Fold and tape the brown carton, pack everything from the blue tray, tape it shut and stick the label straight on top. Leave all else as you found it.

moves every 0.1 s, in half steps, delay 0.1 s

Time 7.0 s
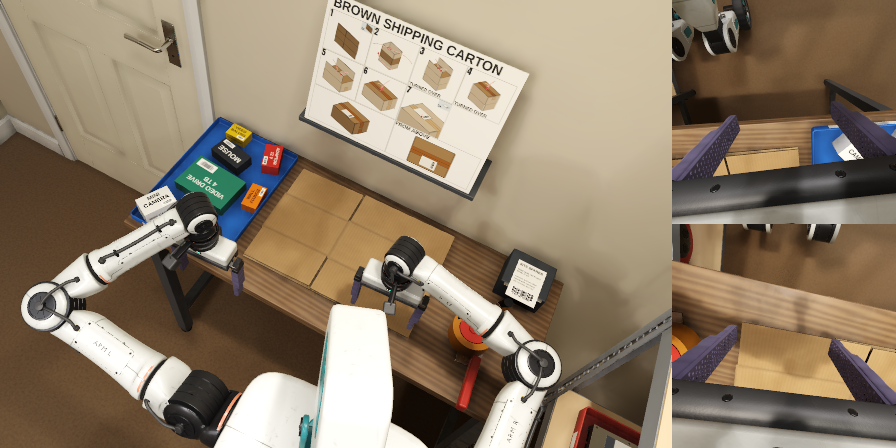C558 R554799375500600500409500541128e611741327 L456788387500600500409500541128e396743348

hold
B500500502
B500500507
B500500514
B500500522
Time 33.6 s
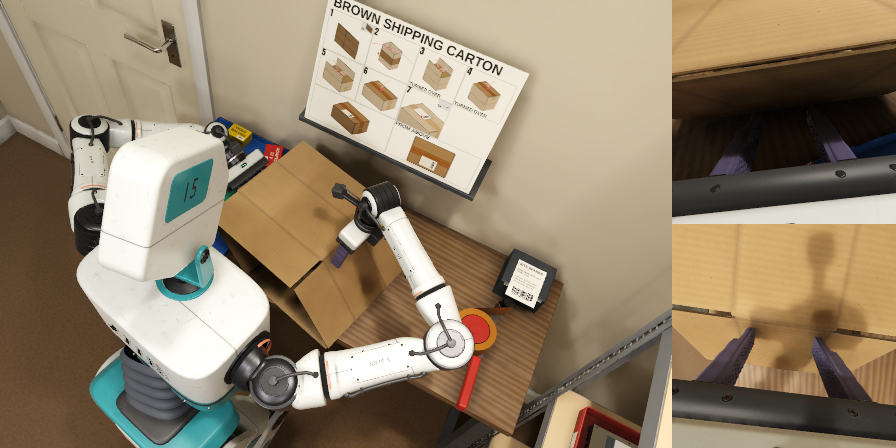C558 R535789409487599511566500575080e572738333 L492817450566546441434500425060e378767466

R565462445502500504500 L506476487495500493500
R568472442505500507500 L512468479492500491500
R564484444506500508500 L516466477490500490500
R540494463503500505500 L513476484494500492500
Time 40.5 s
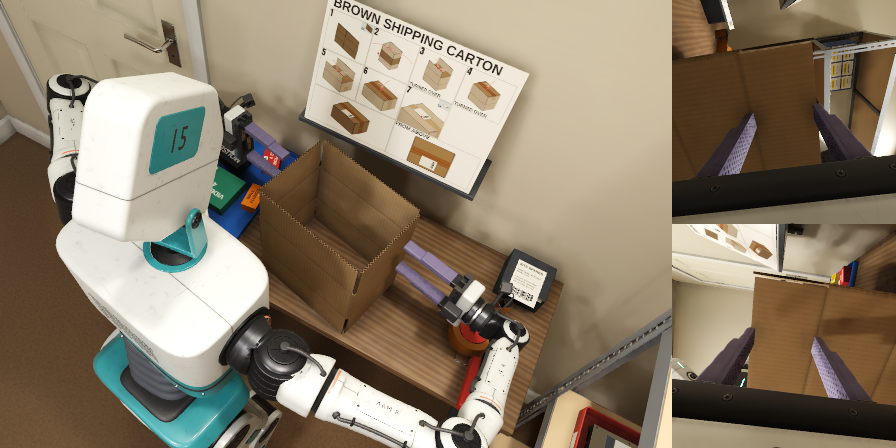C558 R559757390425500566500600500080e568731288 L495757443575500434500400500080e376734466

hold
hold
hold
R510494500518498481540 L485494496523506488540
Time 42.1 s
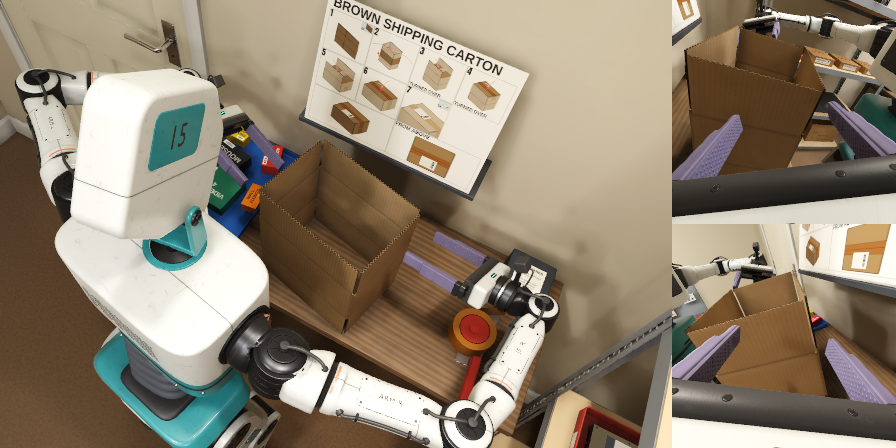C558 R568753395425520563565536567120e571730295 L483753434568528432441464427120e364728461

R490500518536492459500 L499502473544510471500
R477496525520496475500 L515496469527506483500
R464492535505498491500e502492504 L535492464510502498500
R456498542495500493500e504492511 L547498461505500507500
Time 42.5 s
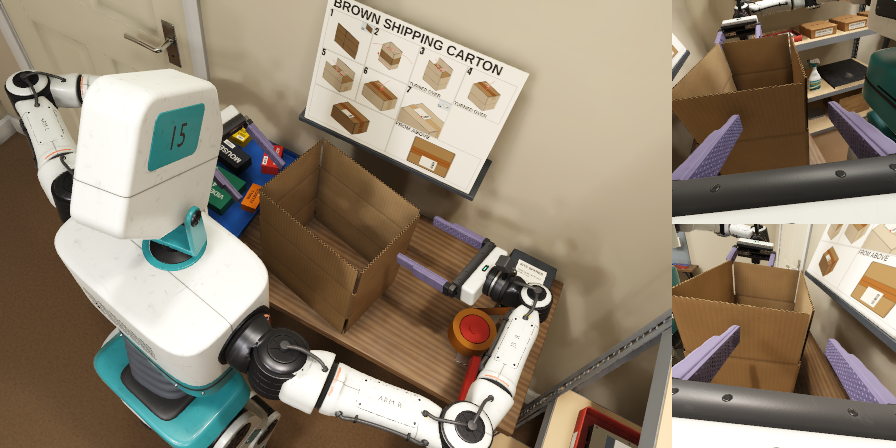C558 R565753400428526564566500575120e571730295 L483753428570534437433500426120e362728460

R453508542492500491500e506490515 L550508458508498509500
R457518537490500490500e504492514 L544518458510500510500
R461526532489502488500 L536526465510500513500
R465536531489502488500e501502506 L532534470510502513500e555476521
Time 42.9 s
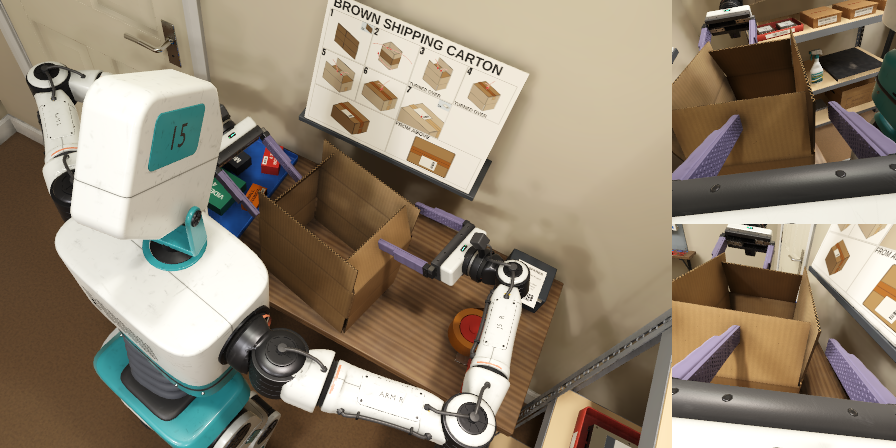C558 R556754408429534562566500575120e572728298 L493754420568542440434501425120e372726465

R469542526490502490500e505500517 L530544473508502512500
R474550523490502490500e505500519 L523550478508502512500
R482554516489502488500e503504515 L515554484510502513500
R492554506484502482500 L506554492512502517500
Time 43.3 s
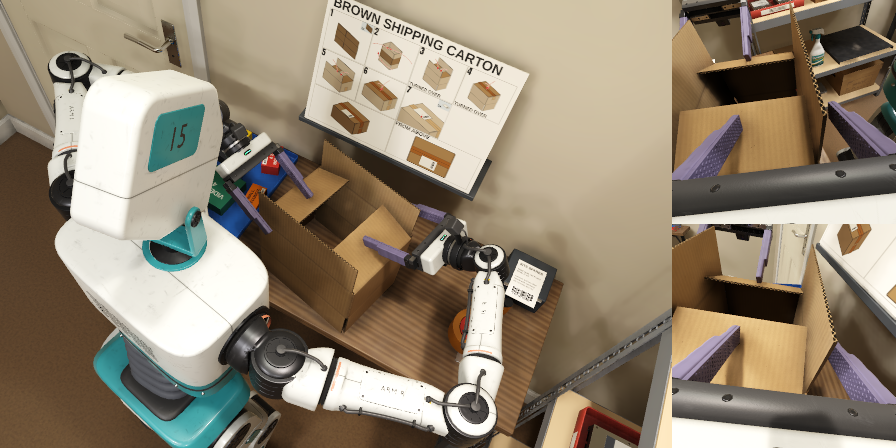C558 R550762413433545559566500575120e573728302 L499763414564553444434501425120e383721469

R505554497479500475500 L496552502515502523500
R512544492477500474500 L490546510517500524500
R513532493482500478500 L487534510515500520500
R516504508497500495500 L488508496502500504500
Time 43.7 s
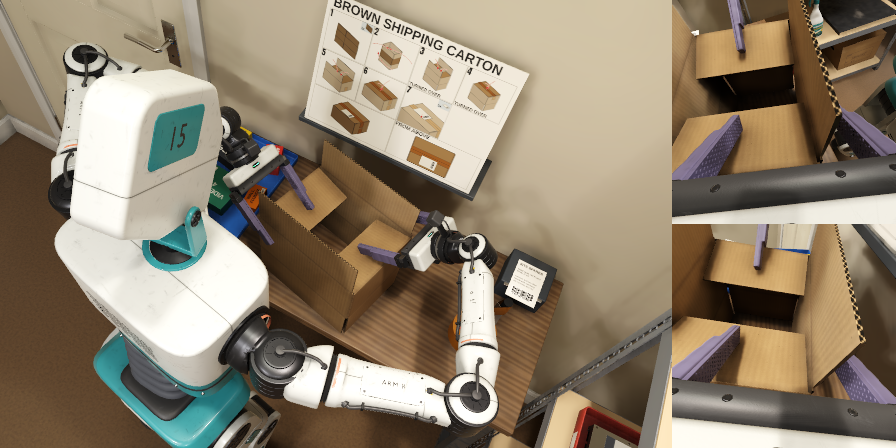C558 R550773414441563551566501575120e574726306 L499773414556567451433501426120e391716470

R517478529514500514500 L488482480489498491500
R518464538522500523500 L490470474484498485500
R517462537522500523500 L493470474483500483500
R512476523514500514500 L495482483
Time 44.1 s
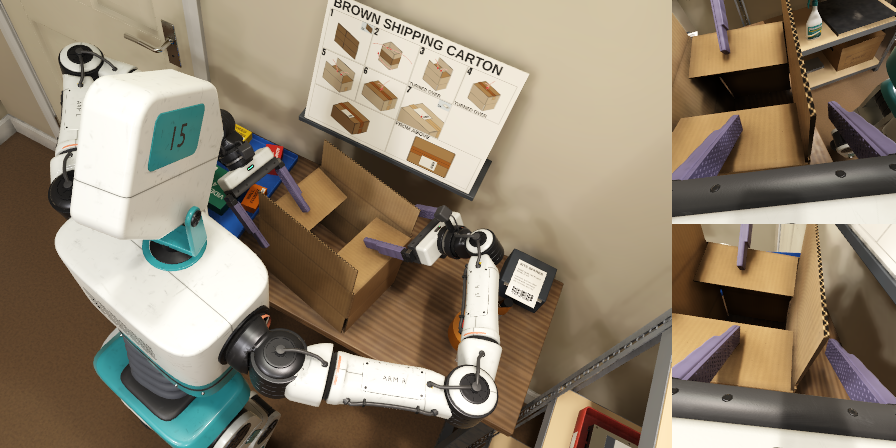C558 R553769418438556555566500575120e574728309 L497770411559563449434501425120e387717470

R505492509 L497494495495500496500
hold
hold
R500500500500502500460 L502502501499500502470
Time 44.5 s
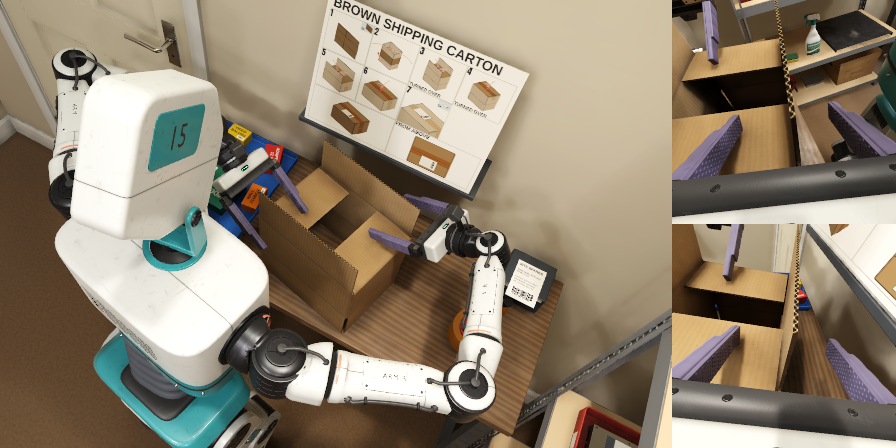C558 R554766421434549558566500575120e574730311 L496768409562557446434501425120e384720469

R500500500500502500460
R500500500500500500460
R502500501
R502500501500500500460
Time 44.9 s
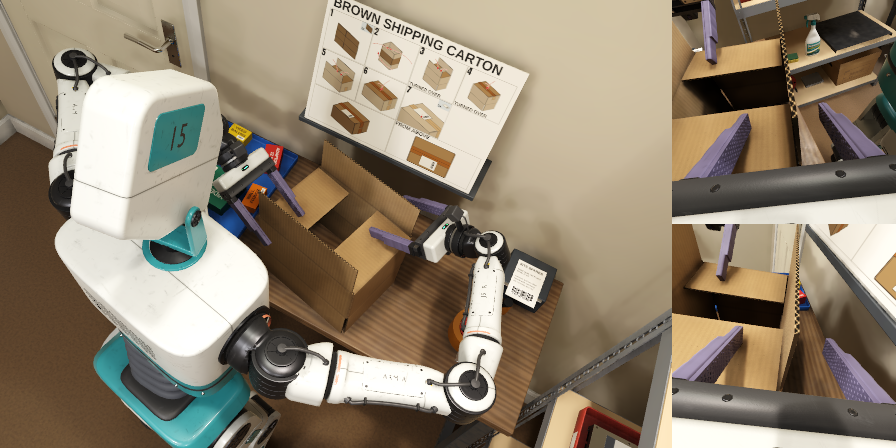C558 R554766421435549558567500575101e574730311 L496768409562557446434501425090e384720469

R500500500500500500460
R500502500501500498460
R500502500501500498460
R500502500500500500460
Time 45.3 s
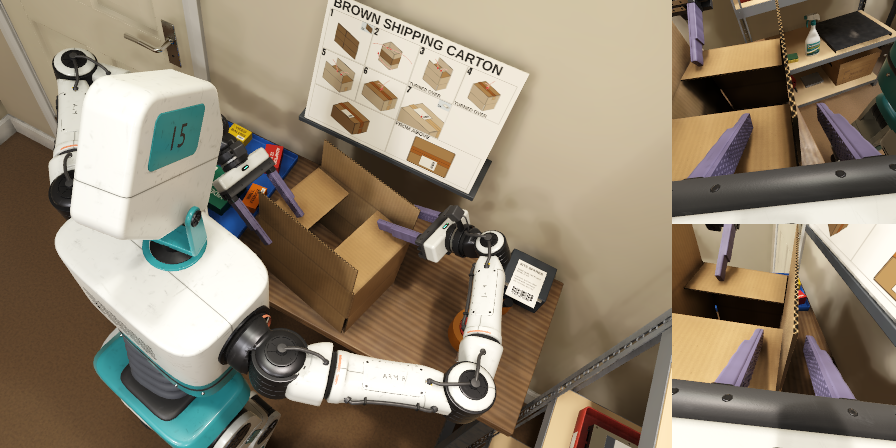C558 R554766421435549558566500575046e574730311 L496768409561557446434501425090e384720469

R500502500500500500473
hold
hold
R500502500501500498500
R500502500509500492500
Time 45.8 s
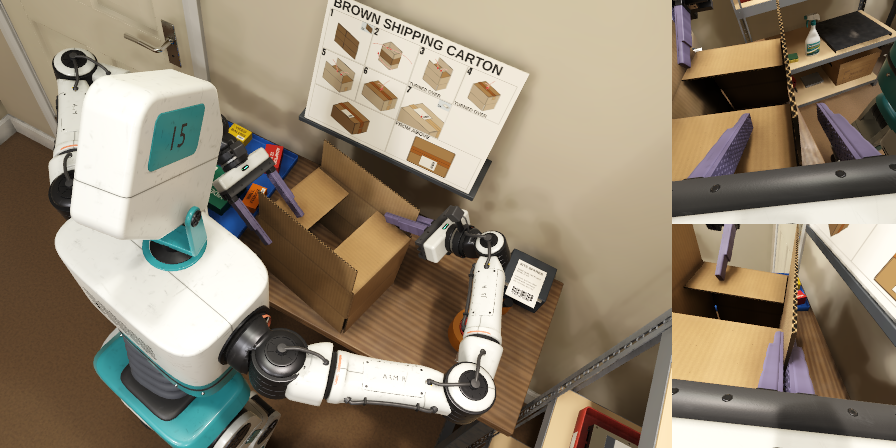C558 R554766421435548558566500575003e574730311 L496768409561557446434501425090e384720469

R498502499521500481500
R497502497533500472500
R497502497542500464500
R497504497548500459500
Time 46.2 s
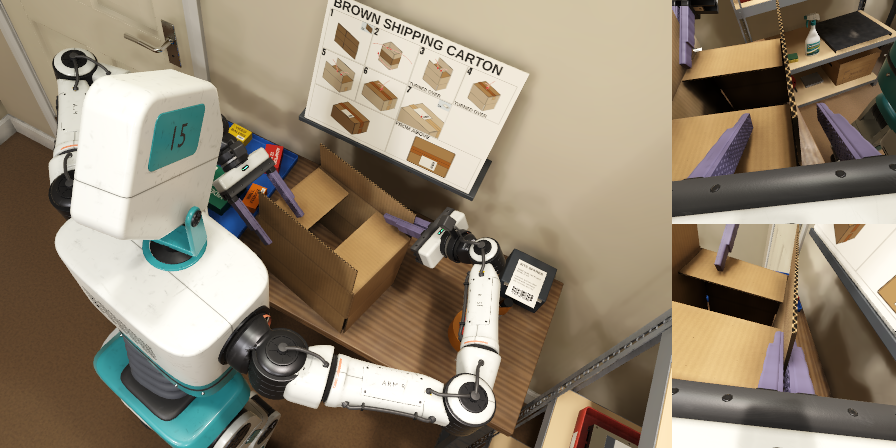C558 R554766421441548565565481574003e573731305 L496768409561557446434501425090e384720469

R497504497552500455500e482502434 L500496500
R497504497552502455500 L501468498
R497506497550502458500 L506440492e504464498
R500506497543500463500 L523434478500492503500
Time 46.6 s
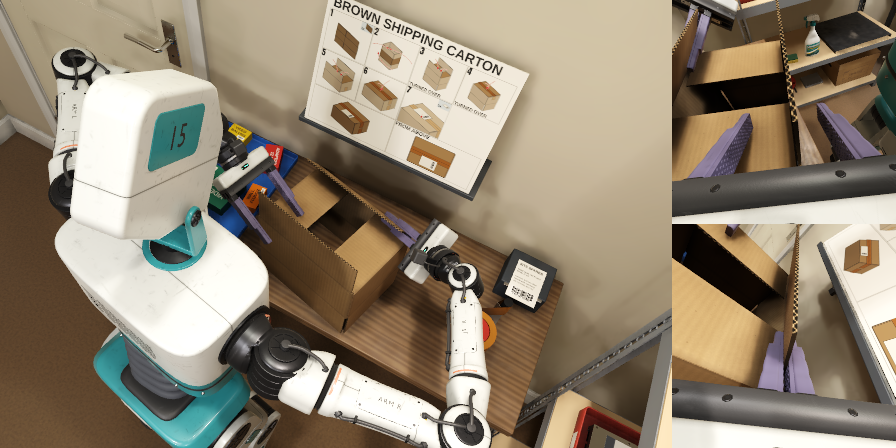C558 R553767420455538581551437558003e570732292 L496765409561557446434500425090e384719469

R500504497534500471500 L545440464502484504500
R500504500524500481500 L560450458503478503500
R502502501517500485500 L565460458503474503500
R502502501 L573476467502472504500
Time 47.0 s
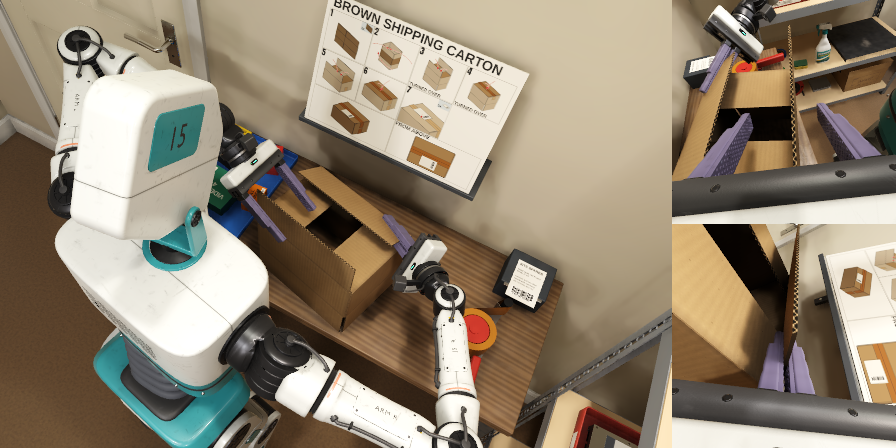C558 R553767419462526589535415540003e567734287 L505752402565560453442500419090e394702468

L579490479502472504500
L582498497500474500500
L581502514498476499500
L574506524498480499500e561504488
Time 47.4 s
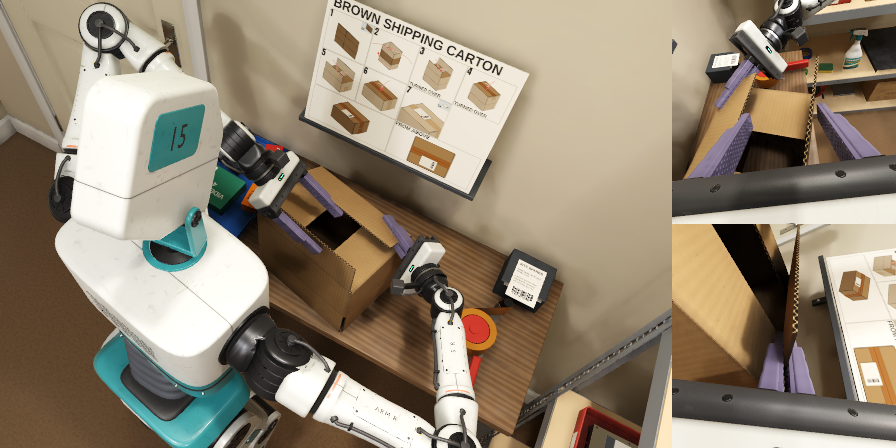C558 R553768419463524590533413537003e567735287 L521749397572562468459501409090e414680456

L564512526501486498500e551512495
L549522522512500494500e541518500
L534532515525514492500e536520501
L522538505536524488500e534520499
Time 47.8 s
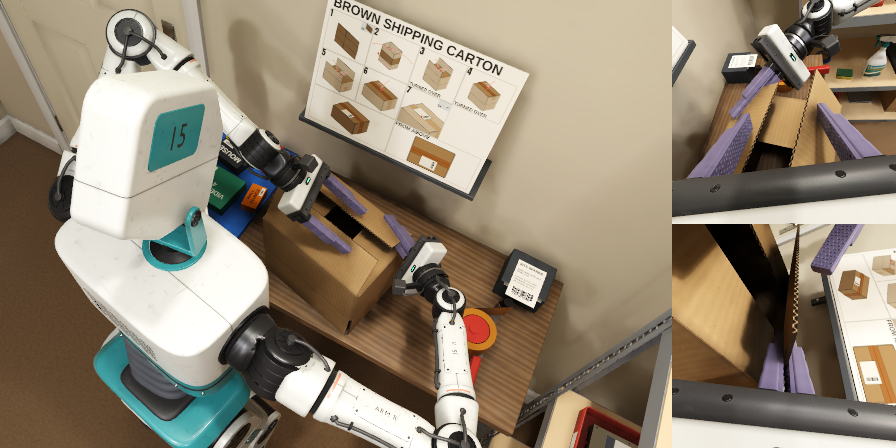C558 R553768420462524590532413537003e567735287 L534752400574562474465503406091e425681454

L515536497543530486500
L512532494544530487500
L511528496540528489500
L507524498530522491500
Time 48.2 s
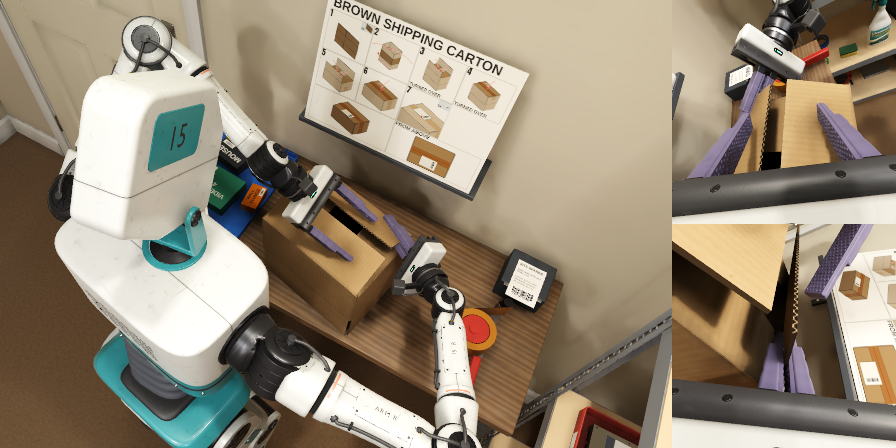C558 R553768420463524590532413537003e567735287 L538758398575561475448532421090e432683453

L503522500522514495500
L500518503513506497500
hold
hold
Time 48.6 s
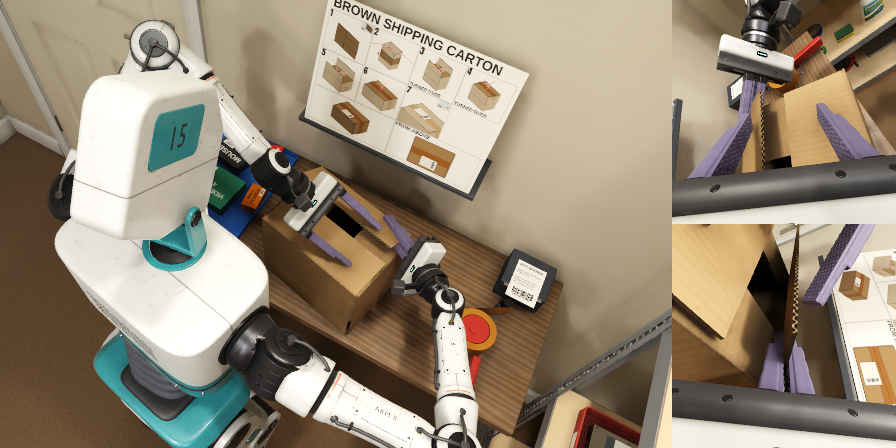C558 R553768419463524590532413537003e567735287 L539760397575561475441546433090e434684452

hold
R499500502503500500515
R497500500
hold
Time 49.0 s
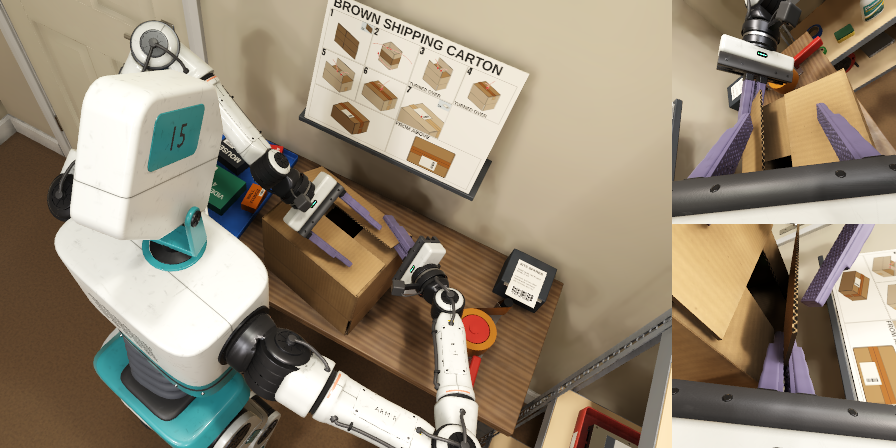C558 R553768419463524590532413537003e567735287 L539760397575561475441546433090e434684452

hold
hold
hold
R500504500499500502500
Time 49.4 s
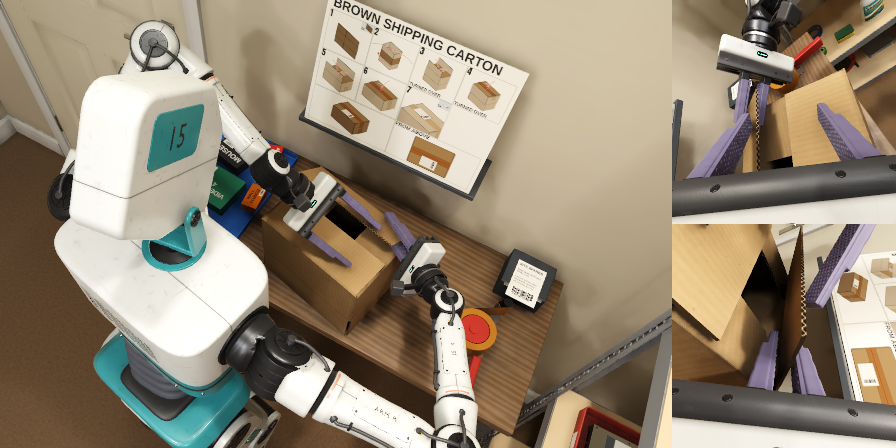C558 R553767419463523590531412536017e567735286 L539760397575561475441546433091e434684453

hold
R503502490
R510498475500498503500
R520492450502494504500 L500512510500498503500
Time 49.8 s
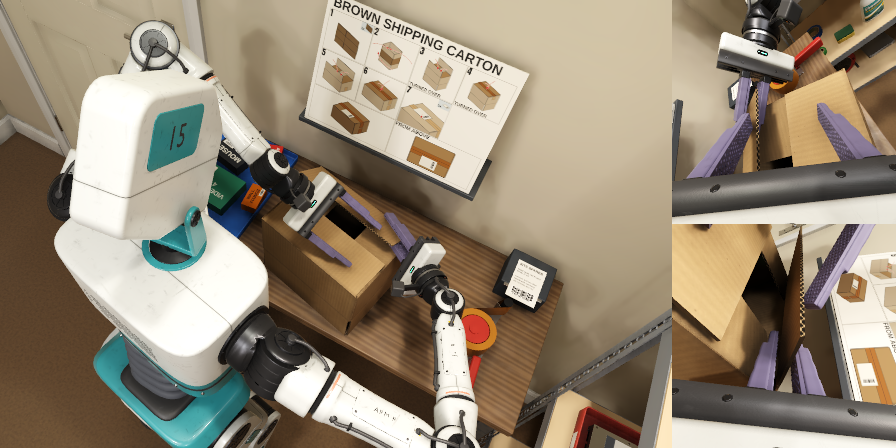C558 R553766418462523590532412536017e567735286 L539760397576561475441546433091e434684453

R532486423503488505500 L500512513497494503500
R541480405504484508500 L499518517489486507500
R542474398505482509500 L495524519476476511500e496526517
R549490414506488518500 L494528521465468515500e491536526
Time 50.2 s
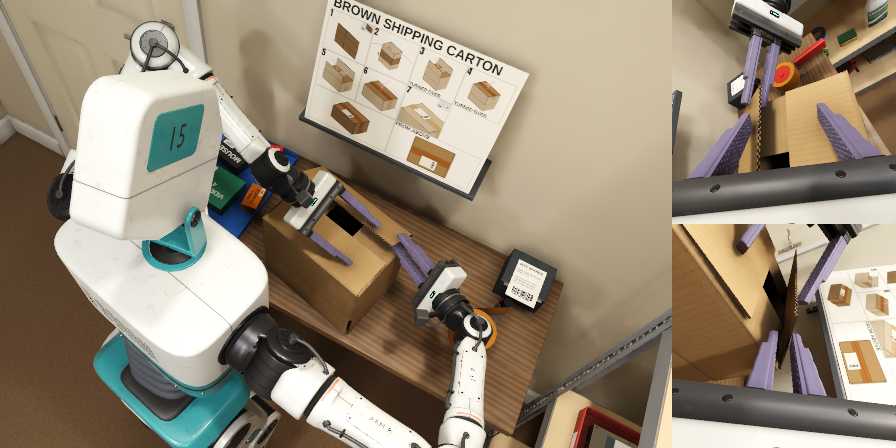C558 R560763401453519586532413536018e563729278 L539761398576560475445539426090e434686454

R569528443503504534500 L492530519461466517500e492550532
R581554460502516545500 L490532518463468517500e492550529
R578560461502524545500 L490532515469472513500e492544522
R570552459500528541500 L490530510476478511500e495534516
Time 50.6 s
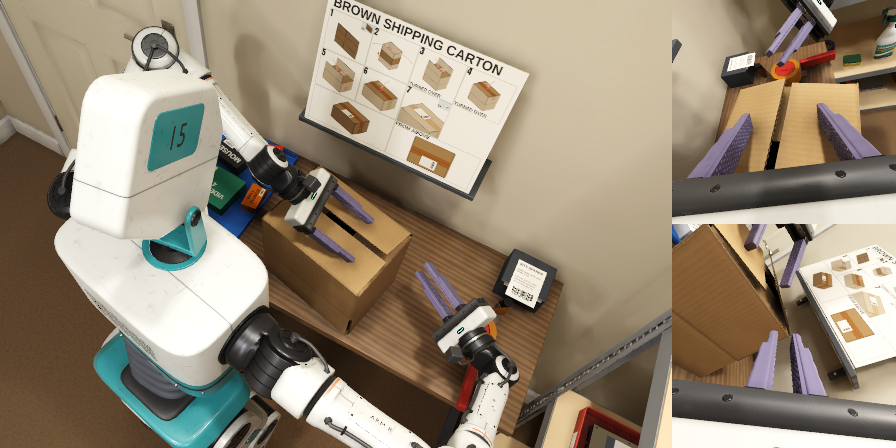C558 R574769388455504589555423531018e562729277 L538764402576560475461512409090e431694460

R561544460498528537500e494516495 L492524504485486509500e500526510
R554542462499526533500e494514492 L495522503494492508500
R555546457498530534500e492512491 L497522503496496505500
R558546454497534536500e489506486 L497518503499498504500
